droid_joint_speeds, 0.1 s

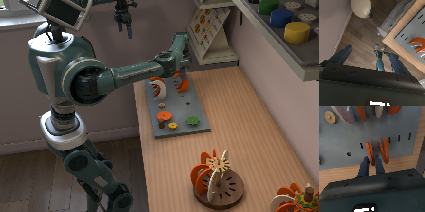R joints 87 7 -94 56 -90 85 -110, 572 -36 972, 0 0 -100, 36 93 0, 17. L joints 108 64 -97 99 -81 97 -145, 453 344 1106, 0 0 -100, 0 -100 0, 110. Torso joints 453. Base. Camera -226 -1319 1902, 37 72 -59, 86 -50 -7

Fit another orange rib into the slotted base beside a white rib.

[-0.01, -0.01, 0.00, -0.01, 0.00, -0.01, 0.00, 1.00, 0.00, 0.00, 0.00, 0.00, 0.00, 0.00, 0.00, 0.00, 0.000, 0.000, 0.000, 0.00]
